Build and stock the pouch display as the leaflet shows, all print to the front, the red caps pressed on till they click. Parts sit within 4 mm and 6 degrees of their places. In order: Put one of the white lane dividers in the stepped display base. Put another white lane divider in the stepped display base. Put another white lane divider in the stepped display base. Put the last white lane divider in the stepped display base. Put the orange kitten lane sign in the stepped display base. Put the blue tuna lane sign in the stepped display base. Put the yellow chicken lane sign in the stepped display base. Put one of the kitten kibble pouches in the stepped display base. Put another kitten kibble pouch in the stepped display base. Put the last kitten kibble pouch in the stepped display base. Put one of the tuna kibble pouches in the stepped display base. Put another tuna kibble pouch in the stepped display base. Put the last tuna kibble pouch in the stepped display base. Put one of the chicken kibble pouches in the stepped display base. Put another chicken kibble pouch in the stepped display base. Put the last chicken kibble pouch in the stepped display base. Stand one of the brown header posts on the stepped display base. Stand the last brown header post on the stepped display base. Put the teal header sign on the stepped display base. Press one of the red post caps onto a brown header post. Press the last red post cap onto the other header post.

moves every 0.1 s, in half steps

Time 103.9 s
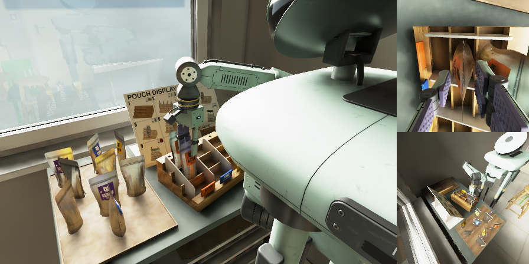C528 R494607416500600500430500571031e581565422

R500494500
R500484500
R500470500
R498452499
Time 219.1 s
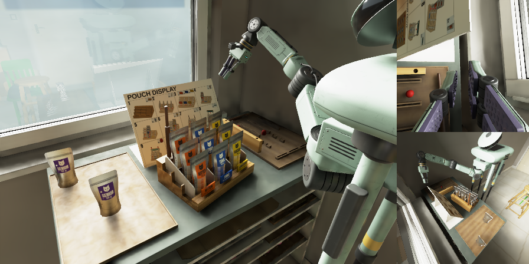C528 R533582540448586501451469581014e597568464

R521606540514502468500e507524508
R510612520505502466500
R505616506494500464500
R503616500490498463500
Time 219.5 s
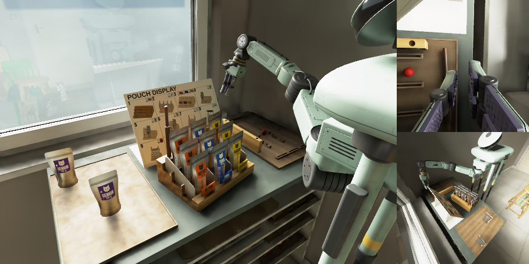C528 R535605544470595502445481581014e595574466

R503618500492496464500
R503614500492496470500e462536512
R501600498492496477500e466534510
R501578498492498484500e468528506
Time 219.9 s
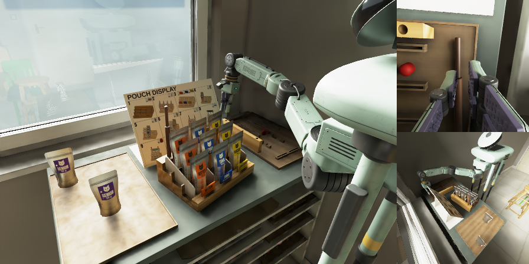C528 R536628543489599496440497580014e587582468

R500548500494498491500e479522502
R500524500
hold
R500500500
hold
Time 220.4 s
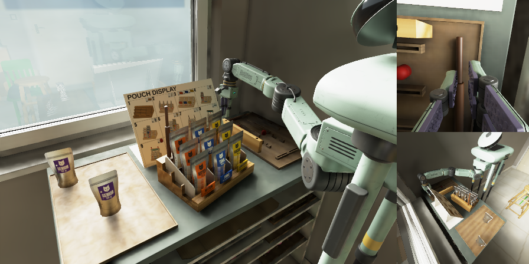C528 R536632543492599494440500580014e584585469

hold
hold
R501510496
R500524490500502500500
R501538491
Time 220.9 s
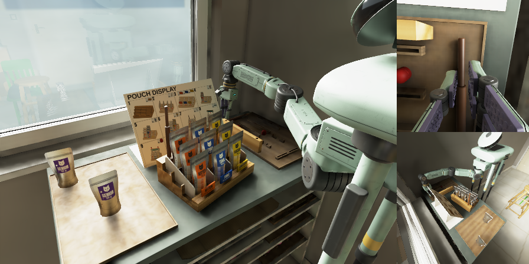C528 R536634542492600494440500580014e586586469

R501544496
R501538498499500502500
R498528499
hold
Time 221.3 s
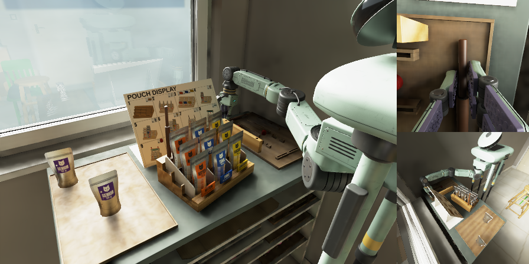C528 R536642542492599493440500580014e589590470

R500504500
R500502500500500500486
hold
hold
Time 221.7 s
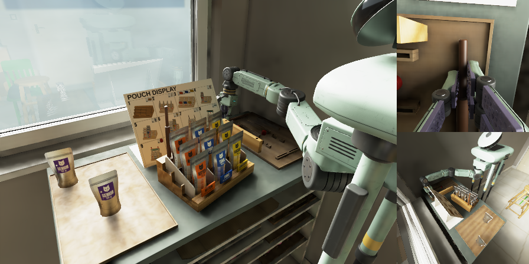C528 R536642542492599494440500580009e589590470

hold
hold
hold
hold
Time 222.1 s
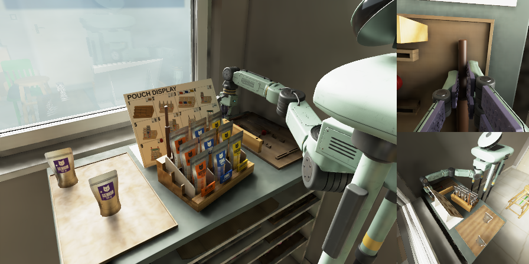C528 R536642542492599494440500580009e589590470

hold
R500486500
R500466500499502502500
R498434499497508508500
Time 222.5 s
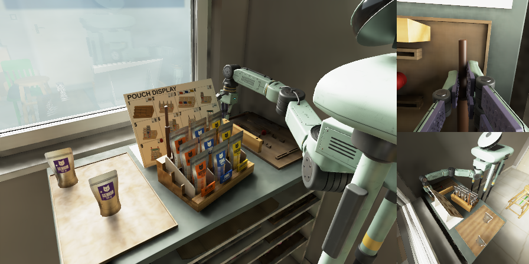C528 R536638542491599493441500581009e589589470

R498412499494516515500e496462492
R498394499490526527500e506460492
R497388500488532536500e519466491
R497386500488536543500e532472494
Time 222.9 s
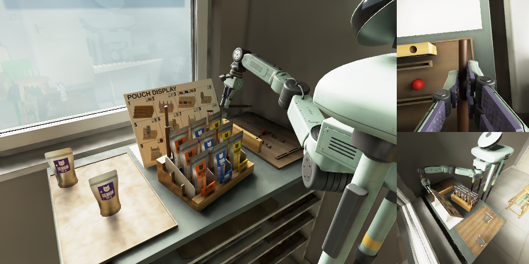C528 R535616542469595490458495591009e590581468

R496386499487534545500e539476491
R496386492484532545500e547482490
R493384482483530544500e559486486
R488396462483528544500e591502484
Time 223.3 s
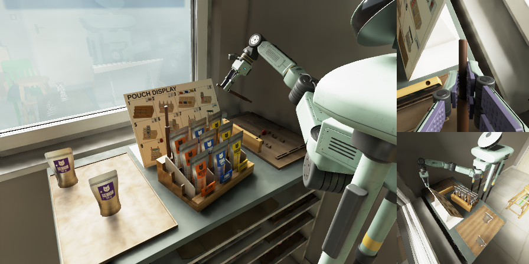C528 R534595540443582491479496598009e600577466

R482408443485524544500e611516480
R479424423490520545500e628536470
R476438408493518547500e631552462
R474458397496514546500e623568456
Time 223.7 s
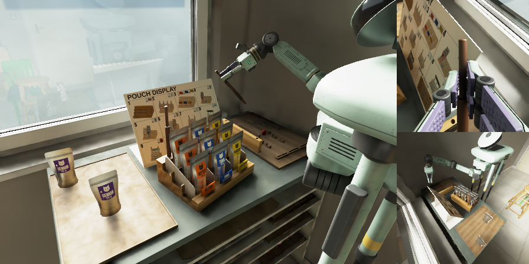C528 R530579526420560496495499600009e624582461

R472472388497512548500e611582452
R474482387499506546500e591592453
R472492388500504547500e572598456
R471498387500500547500
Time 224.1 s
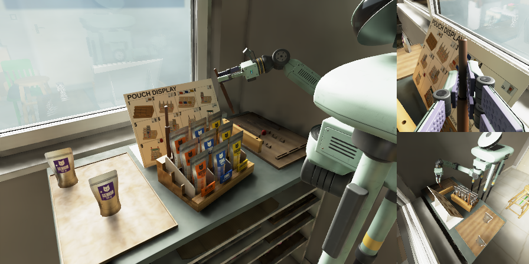C528 R524575501404528503503500600009e644599451

R472500386501498546500
R470500384501496546500
R472504386501496546500
R475510395500496537500e509588464
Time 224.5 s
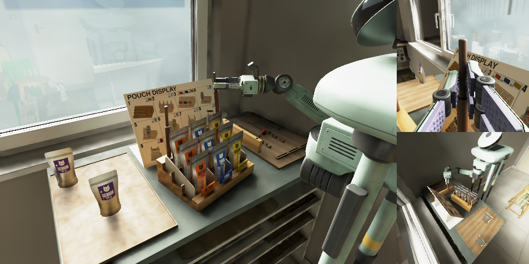C528 R519575478400497501501500600009e649620444

R479514410501496526500
R487520443
R493526472500498503500
R498520493
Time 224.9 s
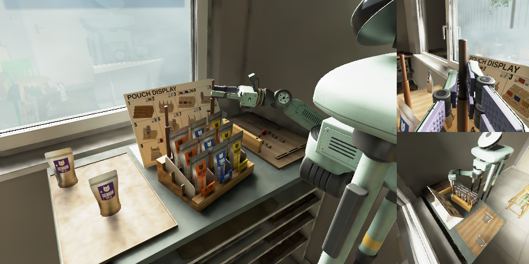C528 R517578468401490500500500600009e651629439

hold
R500500500500500500500
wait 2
R501502498
R502502497499500502500
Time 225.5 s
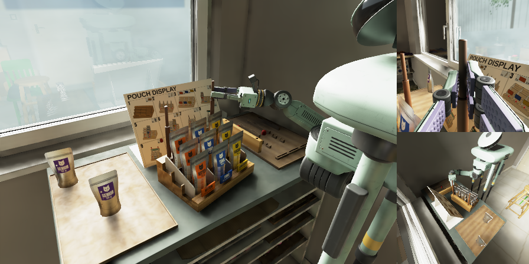C528 R517579467401489500500500600009e651630438

R504502495499500504500
hold
R501504498
R501508498
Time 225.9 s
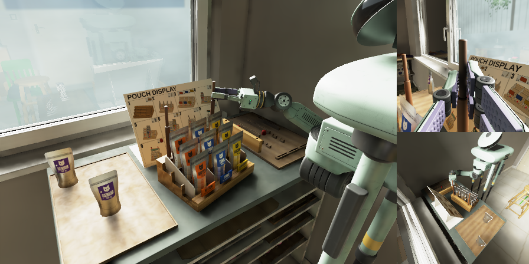C528 R517580467401488500500501600009e651632437

R500512500
R500512500
R500510500
R498514499
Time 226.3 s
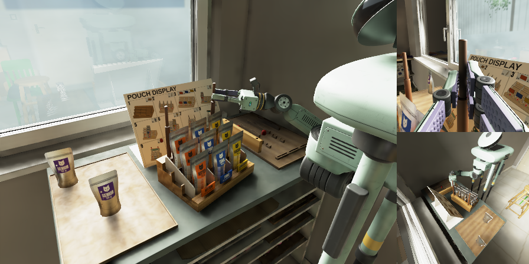C528 R518581467401487500500500600009e651635436

R497500500
hold
hold
hold
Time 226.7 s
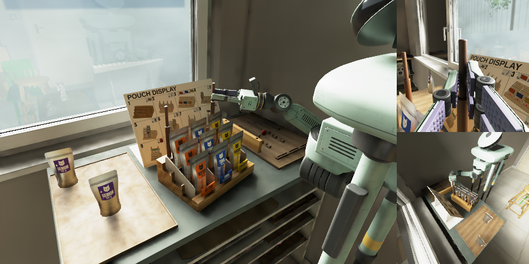C528 R517581467401487500500501600009e651634437

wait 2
R500498500
R500494500
R500492500
R500492500
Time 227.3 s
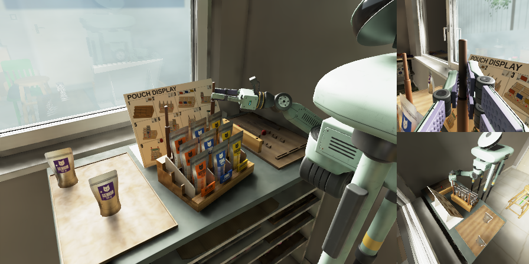C528 R517580467401488500500501600009e651633437

R500494500
hold
hold
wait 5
R501500498
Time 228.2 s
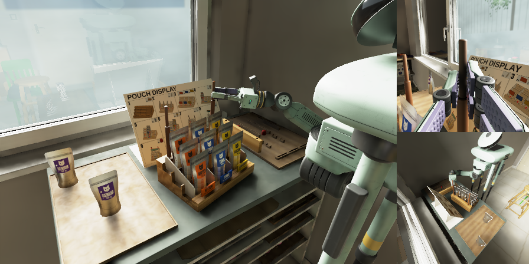C528 R517579467401488500500501600009e651632437

R498500496
R498502493
R496502492
R498502493
